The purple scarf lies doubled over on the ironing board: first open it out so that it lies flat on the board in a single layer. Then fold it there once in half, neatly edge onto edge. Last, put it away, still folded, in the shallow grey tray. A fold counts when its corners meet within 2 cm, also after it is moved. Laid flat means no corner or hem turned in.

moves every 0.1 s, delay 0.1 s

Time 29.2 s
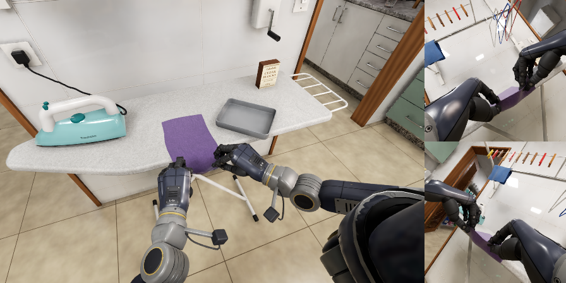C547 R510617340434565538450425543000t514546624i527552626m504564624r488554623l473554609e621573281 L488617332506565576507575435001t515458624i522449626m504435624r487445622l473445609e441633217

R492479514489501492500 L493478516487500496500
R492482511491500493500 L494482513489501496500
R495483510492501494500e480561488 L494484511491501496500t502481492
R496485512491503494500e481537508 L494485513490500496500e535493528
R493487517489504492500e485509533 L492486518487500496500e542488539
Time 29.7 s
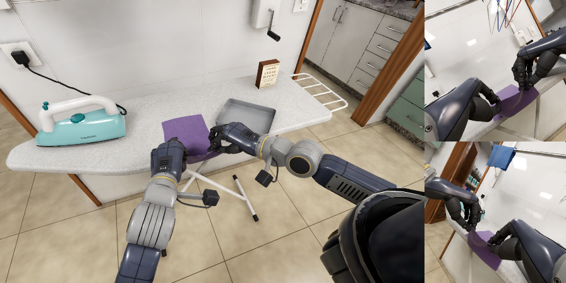C547 R507607348444579526442441556000t514546624i527553626m504564624r488554623l473554609e616590277 L485608340511579560513559420001t515458624i522448626m504435624r487444622l473445609e459633230

R491488523486505490500e488489549 L491488523485500495500
R490490526485506490500e486478553 L489490526484500494500
R489492525486506491500e484473549 L489492526484501494500
R489494525486506491500e482470545 L489493526484501494500
R489496526485506491500e478469542 L489495527484500494500
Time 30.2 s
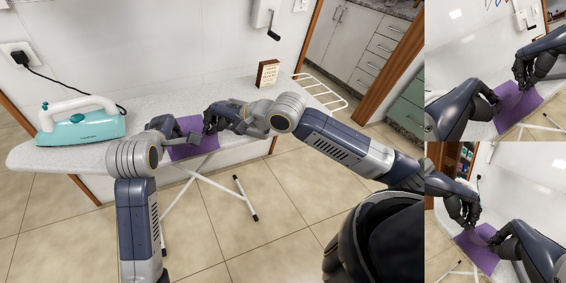C547 R502603362462593505441472576000t514546624i527552626m504564624r488554623l473554609e605581306 L480603354522592531517528405001t515457624i522448626m504435624r487444622l473445609e480619260

R489499528485507492500 L488498529484500495500
R488502529485507492500 L488501530484500495500
R488505529484507493500 L488505530484500494500
R488508530485506494500 L487509531484500494500
R488511531486505494500e463487524 L487511532485500495500
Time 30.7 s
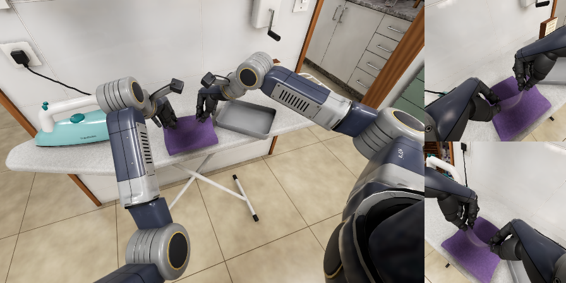C547 R496605377475595480450505586000t514546624i527552626m504564624r488554623l473554609e588570324 L474605370533595500517494402000t515456623i522447626m504435624r487444622l473445609e478599283

R488514531487504494500 L488513531487500496500
R489516530489504495500 L488516530490500497500
R490516528492503497500 L489517528492500497500
R492514523496502498500 L491514524
R494512518 L493512519
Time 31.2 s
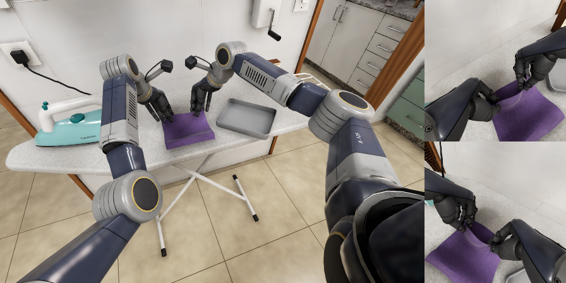C547 R491613393480591463456526586000t513546624i527552626m504564624r488554623l473554609e568568333 L469613386538591482515475404000t515456623i522447626m504435624r487444623l473445609e465581295

R496509514 L495510514501499500500
R497507510 L496507509
R497503505 L497504504
hold
R500499499 L499500498500500500500
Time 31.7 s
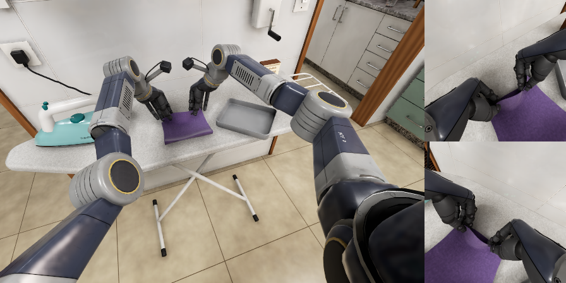C547 R489616398480591463456525586000t513546624i527552626m504564624r488554623l473554609e562569334 L467616391538591483515475404000t516456623i522447627m504435624r487446622l473445609e460576298

hold
hold
R499498499i493485494r500498499 L499498499t502484493
R499495499t503508497i494492497m500502500r500503499l499506500 L499496500t501494497i498507497m500498500r500495500l499495500
R499493500t503488500i497507499m500506500r500511500l498513501 L499494500t500511501i499492500m500495501r500488500l498488500
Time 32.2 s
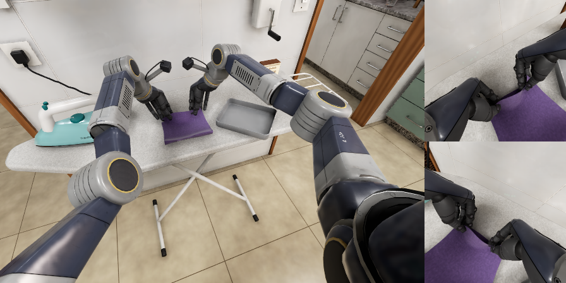C547 R489616398480591463456525586000t511546624i522554627m504564624r487556623l472555609e561568334 L467616391538591482515475404001t515456623i522446627m504435624r487444622l473444609e459575298

R499493500501500500500t504478501i499517500m500508501r500513499l499517500 L499493500501500500500t500522501i499483499m500493501r500487500l498484500
R500489499505500502500t504476500i499520499l501512500 L499489498505500502500t501523501i500482499r500491499l501487500
R501486497509499502500t501484500i499514499r500509499l501508499e515497498 L500487496508501504500t500514500i500488499r500492500l501492500
R502491493509494500500t500494499i500505499l501504499e514497497 L503491492508506506500t500505500r500495500
R502497491509490497500t500499500 L503496490506510507500
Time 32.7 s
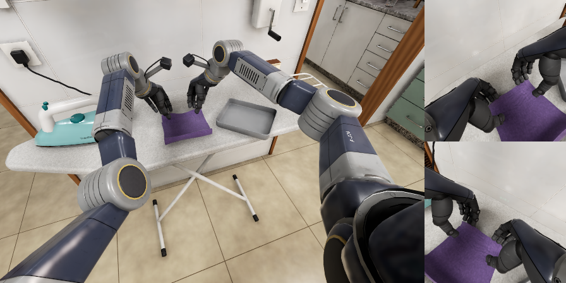C547 R489611398480594472453515587036t515521624i521573625m504572625r487572621l472574609e567567333 L467611391532594490513485402037t515479624i521428625m504428625r487428622l472426610e464580296

R502500490509487495500i500499500r500501500 L501501489504513508500t500499500
R503501489509485495500 L501502489504515509500t500499500
R503502489508488497500 L501502489504513508500
R503503491506492498500 L502504490504509505500
R502511494505495500500 L501511493504504503500e507513493
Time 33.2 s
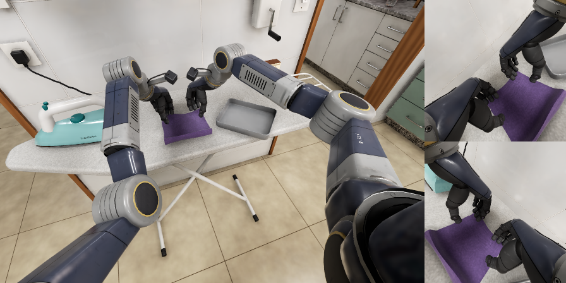C547 R492613394492598484435507576036t515521624i521572625m504572625r487573621l472574609e572568332 L467613386516598492492494401036t515479624i521427625m504428625r487427622l472425610e467588293

R500518496504498502500 L500518496504501501500
R500515498 L500515498
R500506499
R500498498 L499498498
R500492497 L500493496
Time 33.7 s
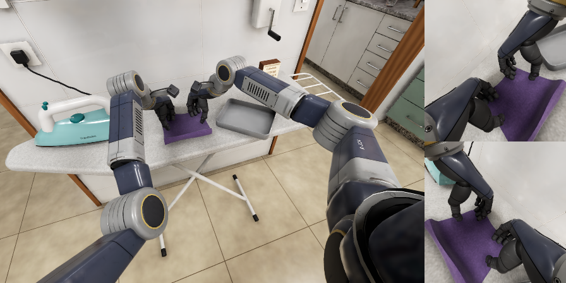C547 R492618393490599487434503575036t515521624i521572625m504572625r487573621l472575609e574573330 L467618385515599495491497400036t515479624i521427625m504428625r487427622l472425610e469592290

R501484494e503489501 L501484493
R503478489 L503477489
R506479480 L506479480
R508483470 L509484471
R512489460 L512490460
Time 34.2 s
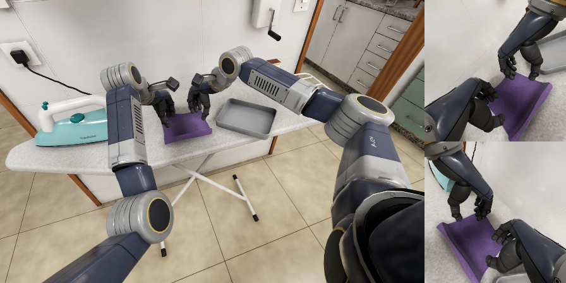C547 R494610387490599488434503575036t515521624i521572625m504572625r487573621l472575609e579568329 L469609379515599496491497400036t515479624i521427625m504428625r487427622l472425610e472592289

R514493455e529497485 L514493455
R509496469 L509497469
R502498489 L502499488
hold
hold
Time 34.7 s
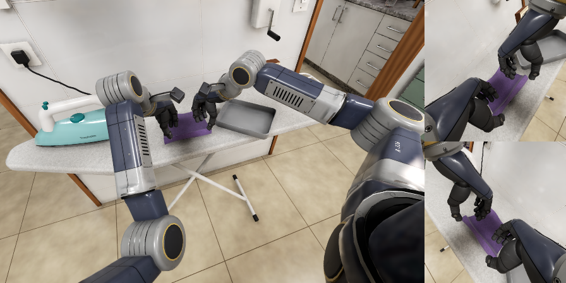C547 R498607373490599488434503575036t515521624i521572625m504572625r487573621l472575609e590567324 L473607365515599496491497400036t515479624i521427625m504428625r487427622l472425610e477601282

hold
hold
R501498497 L501498497
R500498498 L501499498
hold
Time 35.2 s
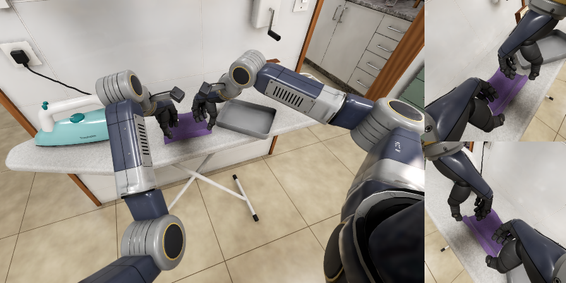C547 R499607373490599487434503575036t515521624i521572625m504572625r487573621l472575609e590567324 L474607365515599496491497400036t515479624i521427625m504428625r487427622l472425610e478601282

hold
hold
hold
R495502515501500501500 L495501514501500500500
R490505531501499501500 L490505530502499500500
R488509534 L488509533
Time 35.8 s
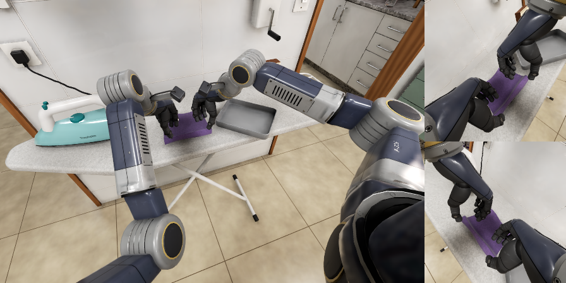C547 R498607376490599488434502575036t515521624i521572625m504572625r487573621l472575609e588567325 L473607368515599496491497400036t515479624i521427625m504428625r487427622l472425610e477600283

R489511529501499500500e478504510 L489512529
R491514522e482505507 L491514523
R494517516e484509505 L493516516
R497516508e491508502 L496516508
R499512501 L498513502
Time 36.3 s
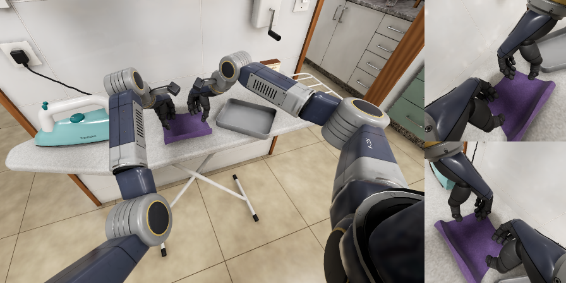C547 R493616391490599488433502574036t515521624i521572625m504572625r487573621l472575609e577572329 L468616383515599497491498400036t515479624i521427625m504428625r487427622l472425610e470594288

R500506498 L499507498
R500501497 L500501496
R501499493 L502499493
R503499489 L503499490
R504499488 L503499488
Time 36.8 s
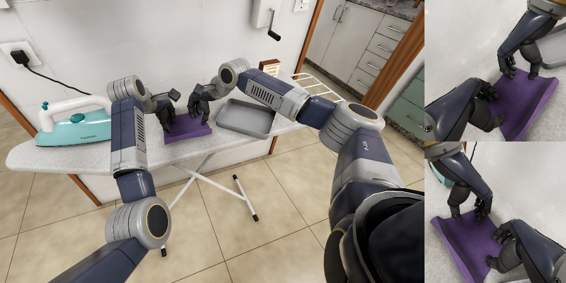C547 R493618390489599489433501574036t515521624i521572625m504572625r487573621l472575609e579573328 L469618382515599497492499400036t515479624i521427625m504428625r487427622l472425610e471597286

R503497489 L503497489
R501489492 L502489492e506498499
R501480494 L501481494
R503478490 L503479489
R506481481e513490495 L506481481
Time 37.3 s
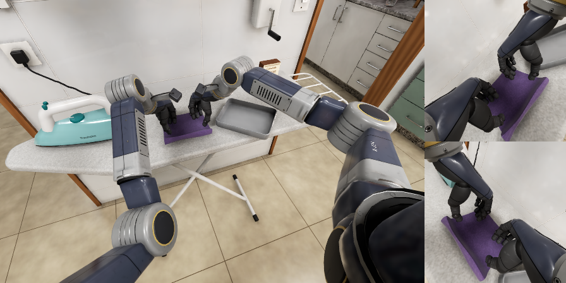C547 R495613385489599489433501574036t515521624i521572625m504572625r487573621l472575609e582570327 L470613377515599497492499400036t515479624i521427625m504428625r487427622l472425610e474597285

R510484468e521492490 L511484468
R513487461e525496486 L514486461
R509492473e515498491 L509493472500500500500
R502496490 L502498490
hold
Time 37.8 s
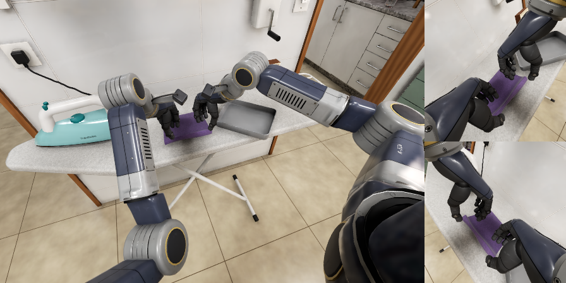C547 R499606372489599489433501574036t515521624i521572625m504572625r487573621l472575609e591568323 L475606364515599498492500400036t515479624i521427625m504428625r487427622l472425610e479602280

hold
hold
hold
R495502514 L494502514
R488508531 L488507530
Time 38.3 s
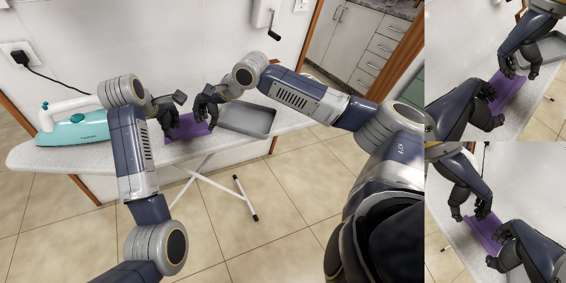C547 R499606373489599489433501574036t515521624i521572625m504572625r487573621l472575609e590568324 L475607364515599498492499400036t515479624i521427625m504428625r487427622l472425610e478601281

R486514534 L486513534
R488517528e480506509 L488517528
R493518517e485507506 L493518517
R497517507e492508502 L497517508
R499513501 L499513502
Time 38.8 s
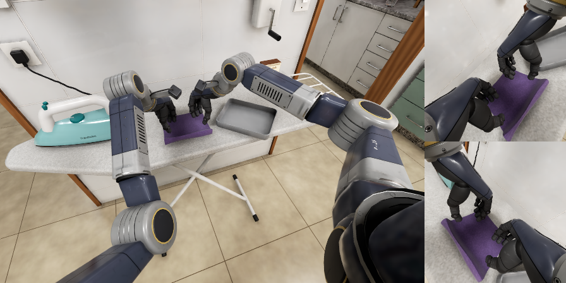C547 R494615387490599488433502574036t515521624i521572625m504572625r487573621l472575609e580572328 L470615379515599497492498400036t515479624i521427625m504428625r487427622l472425610e473597286

R499508499 L499508499
R500503498 L499504497
R501501496 L500501496
R502500492 L502500493
R503499490 L503500490
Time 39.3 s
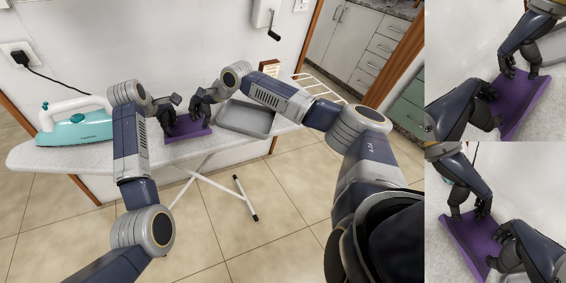C547 R494619387489599489433501574036t515521624i521572625m504573625r487573621l472575609e581573327 L470619379515599498492499400036t515479624i521427625m504427625r487427622l472425610e473599284

R502499492 L502499491
R501498495 L501498495
R500492497 L500493497
R500485497 L500485497
R501481493 L501480493
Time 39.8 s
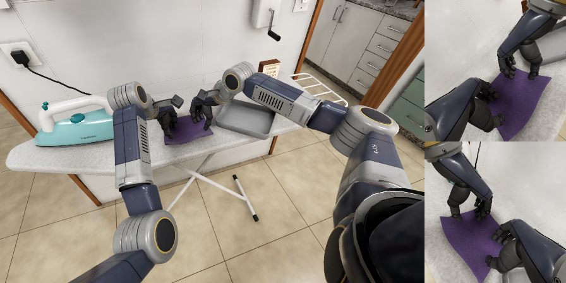C547 R495617384490599488433501574036t515521624i521572625m504572625r487573621l472575609e583573327 L471618376515599498492499400036t515479624i521427625m504427625r487427622l472425610e474600283

R504479486 L504480486
R509481472e519490492 L509482472e513505491
R512485462e524493487 L513486463
R509492473e517497490 L509492473
R503497490 L502497490
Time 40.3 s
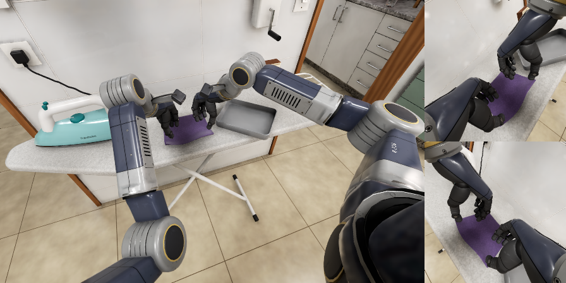C547 R499607372489599489433501574036t515521624i521572625m504572625r487573621l472575609e592568322 L475608364515599498492500400036t515479624i521427625m504428625r487427622l472425610e479603279

hold
hold
hold
hold
R500504496 L503503496500492500500
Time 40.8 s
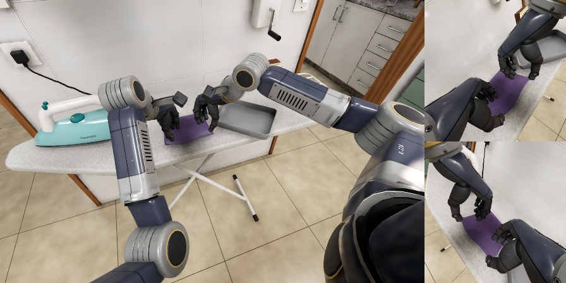C547 R500607371489599488433502574036t515521624i521572625m504572625r487573621l472575609e592568322 L475607363515599497492499400036t515479624i521427625m504428625r487427622l472425610e480603279

R500509495 L505509495500485500500
R501513496 L504513496501487500500
R501515497 L501515497501493500500
R500517497 L500517498
R499518497 L500518498
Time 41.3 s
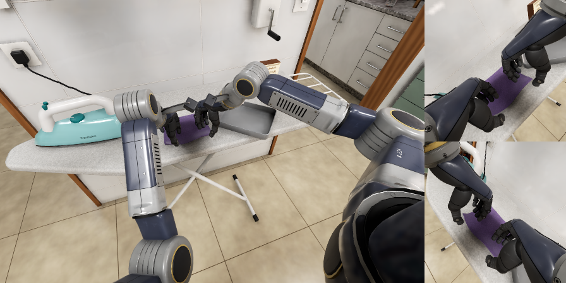C547 R500614370489599488433501574036t515521624i521572625m504572625r487573621l472575609e593573321 L477614362516599501509499400036t515479624i521427625m504428625r487427622l472425610e481608273

R500513496 L500514496
R503507492501500500500e504503496 L502507491
R507502480502500501500e513503489 L507502479501499500500
R511502469502499502500e520505482 L511502467502498500500
R511502468503500503500 L512503466504498500500
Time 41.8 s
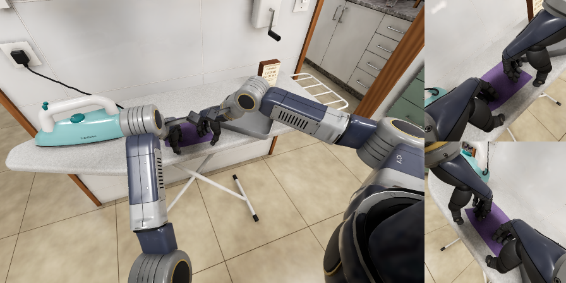C547 R502619364488599491432499574037t515521624i521572625m504574625r487573621l472575609e599576315 L479619356516599503511501401037t515479624i521427625m504426625r487427622l472425610e482615265

R509503472504501505500 L510503472507498501500m500503500
R507505478508502508500m500498500 L507505478512497501500
R506505482510503510500m500497500 L505505482514497501500
R503503487506502507500 L503504488509498501500m500504500
R500502494502501503500m500495500 L501502495503499500500
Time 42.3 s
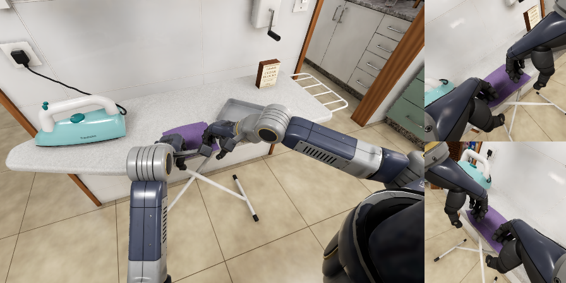C547 R506620353474597505436479574037t515521624i521572625m504574626r487573621l472575609e608587300 L483620345513596523515521403037t515479624i521427625m504426625r487427622l472425610e476626248

hold
hold
R499492500497499497500 L500502499m500503500
R498483502495499495500
R493481512494498494500m500500499e488471530
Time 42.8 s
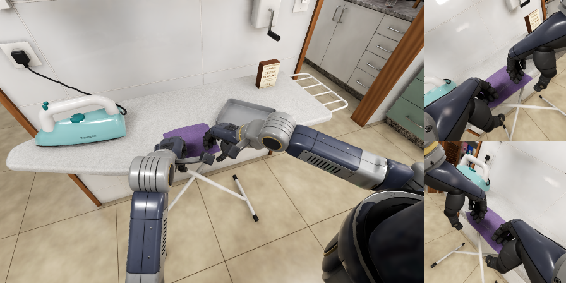C547 R506619353475597504436480574035t515521624i521572625m504571626r487573621l472575609e607586301 L483620345513596525516522404036t515479624i521427625m504428625r487427622l472425610e476626247

R488484522493498493500m500502500e480470536
R483490530493498493500e472476537 Lm500503499
R481497534493498494500e467483534
R484505531495499495500
R489510522498499497500
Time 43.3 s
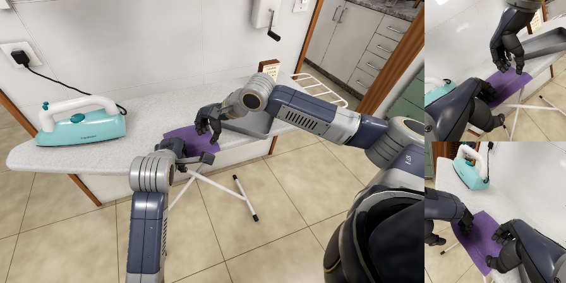C547 R499613367488599489432499573036t515521624i521572625m504572625r487573621l472575609e592572321 L483620345513596524516522404036t515479624i521427625m504428625r487427622l472425610e476626247

R495512511 Lm500502500
R498512503
R499507500
R498502500 Lm500502500
R496500501
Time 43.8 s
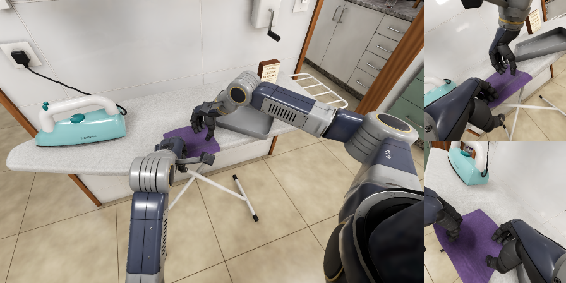C547 R497619372489599488431501573036t515521624i521572625m504572625r487573621l472575609e589574323 L483620345513596525516522404036t515479624i521427625m504428625r487427622l472425610e476626247

R494499502
R494499503
R494500504m500502500
R496499502
R498497500
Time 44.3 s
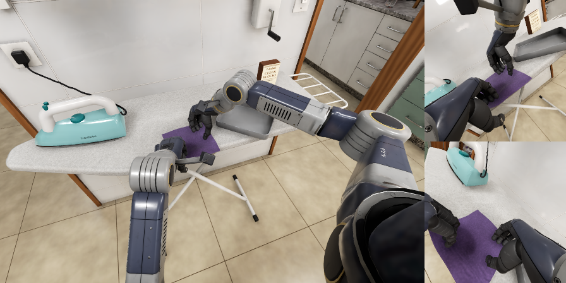C547 R494619374489599489432501573035t515521624i521572625m504571625r487573621l472575609e587574324 L483620345513596525516522404036t515479624i521427625m504428625r487427622l472425610e476626247

R500488497 Lm500502500
R503481493e506489499
R509484485503501503500m500499500e520495489
R515491476507503507500e531508477
R518497471510503510500e537521466
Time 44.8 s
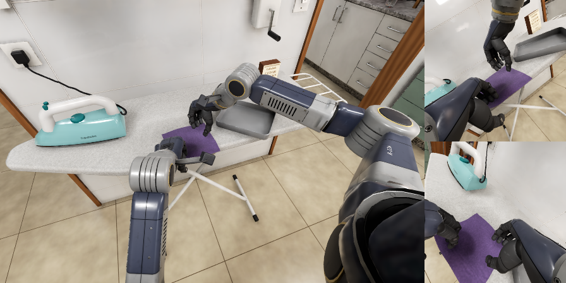C547 R497612370486599492433496574036t515521624i521572625m504573625r487573621l472575609e595573320 L483620345513596525516522404036t515479624i521427625m504428625r487427622l472425610e476626247

R519500469513503512500e536529457
R516505472513504512500e530535453
R511508477512503511500e519537454
R504505486507501507500e509524471
Re503507491
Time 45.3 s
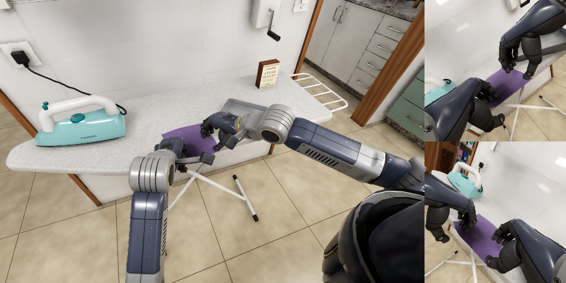C547 R504614358467593514441468574036t515521624i521572625m504572625r487573621l472575609e607588300 L483620345513596524516522404036t515479624i521427625m504428625r487427622l472425610e476626247

hold
R499500499500500499500
hold
Lm500501500
hold
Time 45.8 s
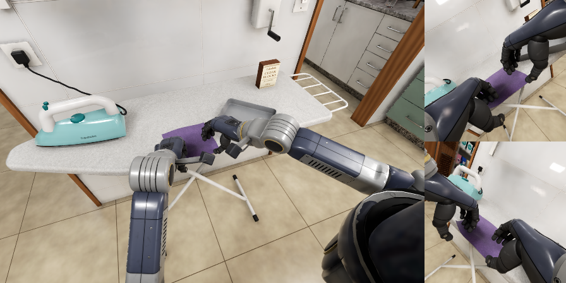C547 R504614357465592516441465573036t515521624i521572625m504572625r487573621l472575609e608590297 L483620345513596524516522404036t515479624i521427625m504428625r487427622l472425610e476626247

hold
R499500500
hold
R499500500
hold
hold
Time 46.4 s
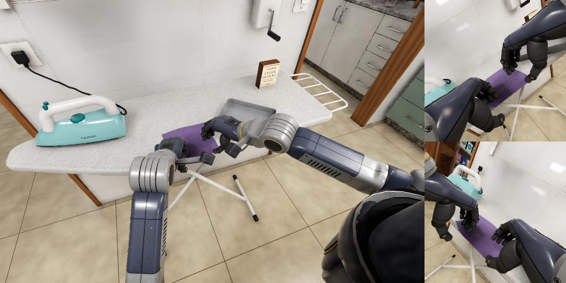C547 R504614357465592516441465573036t515521624i521572625m504572625r487573621l472575609e608590298 L483620345513596524516522404036t515479624i521427625m504428625r487427622l472425610e476626247

hold
R502503494503501502500 L500495498506499501500
R503506490505502504500 L501489497513497502500
R501507491506501505500 L500489500516497503500
R500508495507501505500 L498495504515498503500m500499500
R498511501506501504500 L497506507512498502500
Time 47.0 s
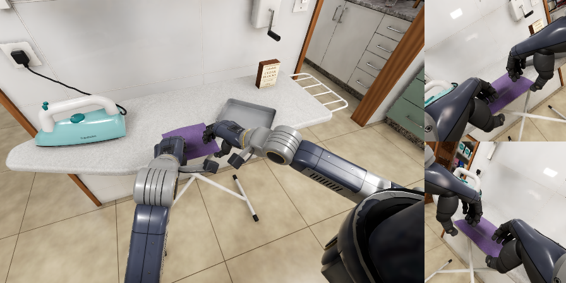C547 R505617355460589524445456571036t515521624i521572625m504572625r487573621l472575609e607599287 L483617346508590542518540410036t515479624i521427625m504429625r487427622l472425610e470630240

R497512504504501503500 L497514507508498501500
R499512503503500502500 L498515504506499501500
R500510500504499503500 L499513501506499501500
R501507497509499506500 L500509497510498503500
R502507496512498508500 L501507495514497505500
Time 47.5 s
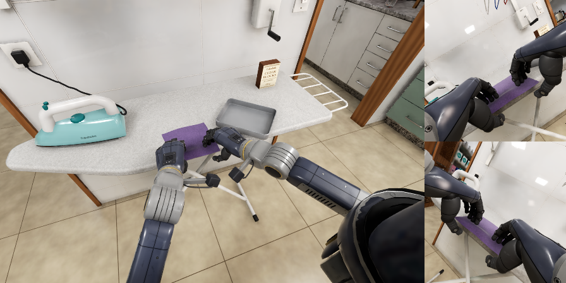C547 R504623357454583532448446566036t515521624i521572625m504573625r487573621l472575609e606605279 L482623349504583556519554418036t515479624i521427625m504427625r487427622l472425610e463633232

R502507495513497509500 L502506494515497505500
R502506494513497509500m500498500 L503506493515498505500
R502506494513498509500m500497500 L503506493515497506500
R501505496514498508500 L502505495515497507500i500501500m500503499
R501505497514497508500m500496499 L501505496515497507500m500504499
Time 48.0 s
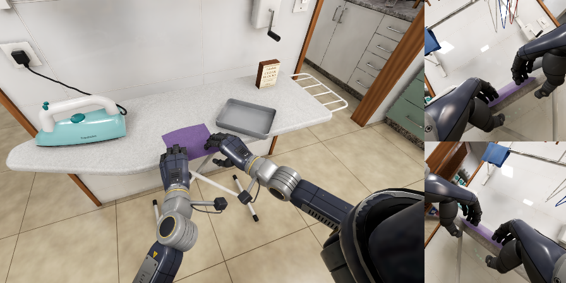C547 R505625355440563549458423547037t515521624i521573625m504574626r487573621l472575609e606607269 L483625347493563577516577438038t515479624i521427625m504425626r487427622l472425610e453634225

R501505498512497508500 L502504497514498506500m500504499
R500503498507498505500 L501502498509499504500
Rm500497499 L500501499m500504499
Rm501496499 Li500502500
R500501499500500499500 Lm500504499
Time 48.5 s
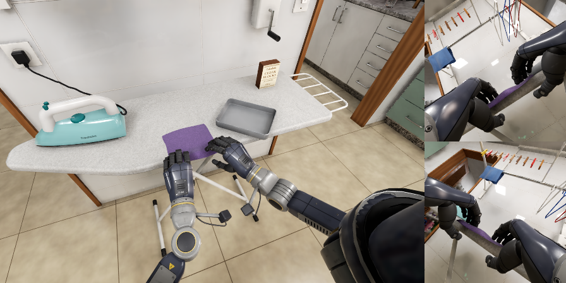C547 R505626355433549555464413534037t515521624i521573625m504573625r487573621l472575609e606608269 L484626347487549586510587452037t515479624i521427625m504426625r487427622l472425610e452634224

Rt500504500i500496500m500494499r500496500l500495500 Lt500497500i500505500m500502500r500505500l501503500
R499499500t500505500i500495500m500499500r500495500l500494500 L499499500t500496500m500501500l501504500
R499498500t500505500r500495500l500495500 L499497500t500496500i500506500m501500500r500506500l500504500
R499498500t500504500i500494500r500495500l500495500 L499497500t500497500i500507500m500499500r500506499l500505500
R498497501t499504500i500494500m500501500r500495500l500495500 L498496500t499497500i500507499r500507499l500505500
R498496501t499504500i500494500r500495500l500495500 L498496500t499497500i500508499r500506499l500506500
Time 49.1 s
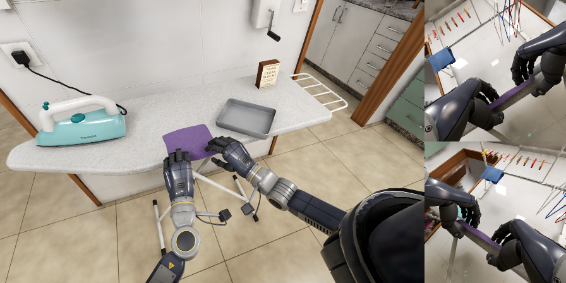C547 R505625355433550555463413533028t516527624i521569626m504572625r487567622l472567609e606608270 L483625347487549586510587452030t516474624i521432626m504426625r487433622l472432610e452634224

R498496500t500504500i500493500r500495500l500495500 L498496500t500497500i500507499r500506500l500506500
R498496500t500504500i500493500r500494500l500495500 L498495500t500497500i500506500r501505500l500506499
R499496500t500504500i500493499r500494500l500495500 L498495499t500497500i500506500r501505500l500506499
R499496500t500504500i500492499r500494500l500495500 L498496499t500497500i500505500r500506500l500506500
R498496500t500505500i500492499r500494499l501495500 L498496500t500496500i500506500r500505500
